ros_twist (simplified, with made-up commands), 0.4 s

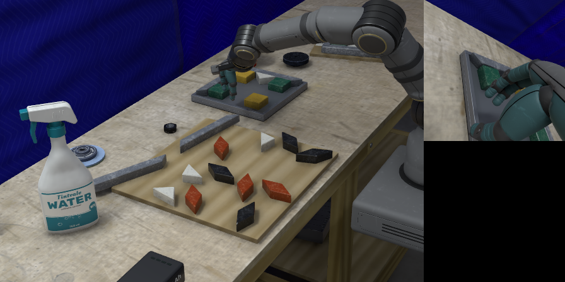R 574 30 75, 9 -8 -99, 74 -66 12, 34, tips 13 16 105, 20 63 106, 5 63 105. Base. Camera -267 1331 802, 50 -72 -49, -83 -55 -4

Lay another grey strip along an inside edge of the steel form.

twist: {linear: {x: -0.018, y: 0.160, z: -0.006}, angular: {x: 0.07, y: 0.12, z: 0.70}}
gripper: {position: 0.034}
thumb: {thumb_x: 0.000, thumb_y: 0.000, thumb_z: 0.000}
index: {index_x: 0.000, index_y: 0.000, index_z: 0.000}
middle: {middle_x: 0.000, middle_y: 0.000, middle_z: 0.000}
cmd_vel: {linear: {x: 0.000, y: 0.000}, angular: {z: 0.000}}
